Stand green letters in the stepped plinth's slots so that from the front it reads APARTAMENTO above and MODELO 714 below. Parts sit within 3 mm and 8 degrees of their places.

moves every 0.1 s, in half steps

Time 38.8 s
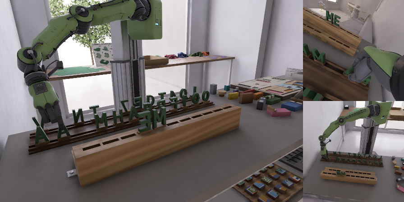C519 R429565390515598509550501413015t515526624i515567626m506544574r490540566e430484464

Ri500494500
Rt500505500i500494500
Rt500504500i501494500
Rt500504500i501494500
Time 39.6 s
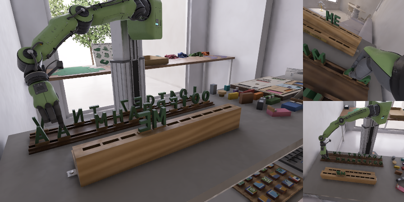C519 R429565390515598509550501413003t515533625i516557626m506544574r490540565e430484464

R498484499502500497500m500499498r500500498
R500468497505500494500m500500498
R516460495506498492500
R537460490508494493500
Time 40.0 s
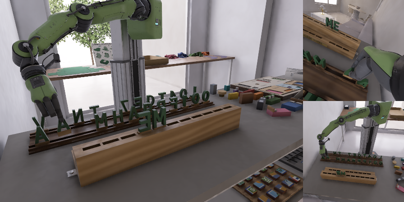C519 R430559389519597512550501413002t515533624i516557626m506544572r490540564e431482463

R565466486509492494500
R587474482509490494500
R600478482508490496500
R603480484507490498500
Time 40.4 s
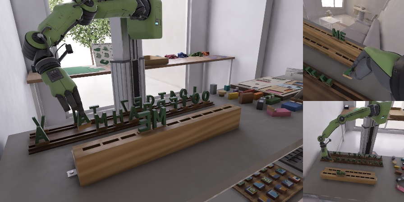C519 R450553385521596521557505418002t515533624i516557626m506544572r490540564e436475458

R604480487507490498500
R606480491507492498500
R606482491506496499500
R606480494503496500500
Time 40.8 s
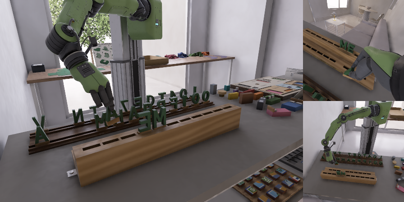C519 R473549384521594526561509421002t515533624i516557626m506544572r490540564e445469453

R606480498
R604480500501500498500
R604480500500502500500
R603482501499504502500
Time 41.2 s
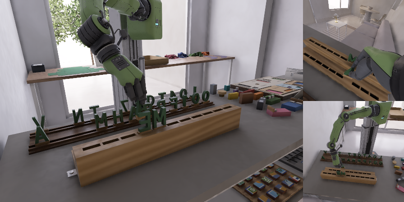C519 R496545383520594527561509421002t515533624i516557626m506544572r490540564e454461449

R597484499495506504500
R587490497492510504500
R568496492488512506500
R549504487484512508500
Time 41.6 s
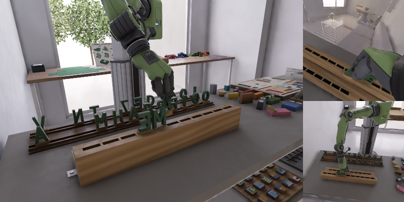C519 R513543382518597519555506417002t515533624i516557626m506544572r490540564e465455447

R531506481484512508500
R519506481485510507500
R508502489490506503500
hold
